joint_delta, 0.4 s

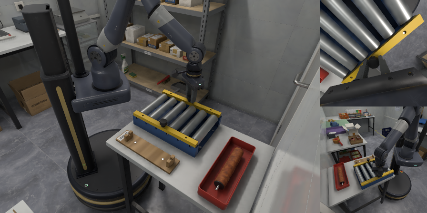R joints 43 39 88 0 53 132, 391 -312 870, 0 0 -100, -8 100 0, 30. Torso joints 460. Base. Camera -48 -989 1430, 31 73 -61, 93 -38 1

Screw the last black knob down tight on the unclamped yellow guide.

R498498503496493828471 B500500500
